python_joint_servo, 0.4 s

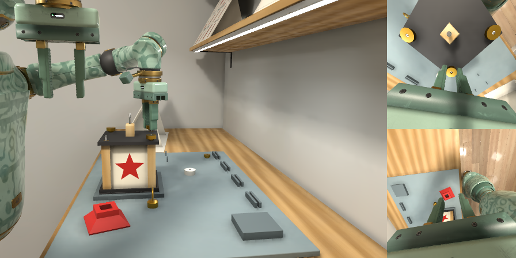R joints 138 65 -88 117 -119 149 82, 363 -301 291, 0 0 -100, -99 -11 0, 35. L joints 115 19 -90 89 -115 116 61, 501 55 173, 0 0 -100, -50 87 0, 23. Torso joints 274. Base. Camera 487 -805 322, 16 97 -18, 99 -16 2
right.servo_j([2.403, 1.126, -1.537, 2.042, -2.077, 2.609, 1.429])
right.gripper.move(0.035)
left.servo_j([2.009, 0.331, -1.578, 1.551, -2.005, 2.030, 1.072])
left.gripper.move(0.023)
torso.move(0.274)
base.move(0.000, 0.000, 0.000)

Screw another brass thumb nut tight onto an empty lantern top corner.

left.servo_j([2.005, 0.332, -1.580, 1.549, -2.006, 2.025, 1.071])
left.gripper.move(0.001)
